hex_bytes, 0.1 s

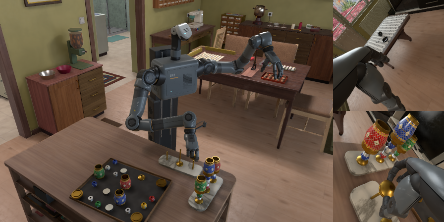R 163 922 1129, 0 100 -3, 6 -3 -100, 20, tips 17 21 108, 26 70 109, 6 45 63, -13 42 57. L 653 575 1534, 0 100 0, -49 0 87, 96, tips 17 13 122, 29 -106 123, 6 -107 125, -18 -107 121. Camera 1020, 1 49 87, 100 -2 0

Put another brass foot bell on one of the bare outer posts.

8007FF81E800800800F22800800800800800800800800800800800800800800800800800800000800800800800800800800800800800800800
